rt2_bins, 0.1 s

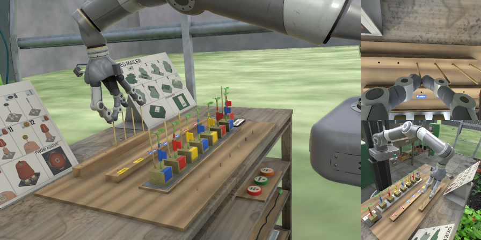R 791 37 142, -2 -7 -100, 17 -98 7, 0, tips 0 -12 176, 30 110 169, 0 11 178, -30 116 165. Camera -17 679 381, 62 -74 -26, -78 -62 -8

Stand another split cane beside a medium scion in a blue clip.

0 128 128 131 128 128 128 255 128 128 128 128 128 128 128 128 128 128 128 128
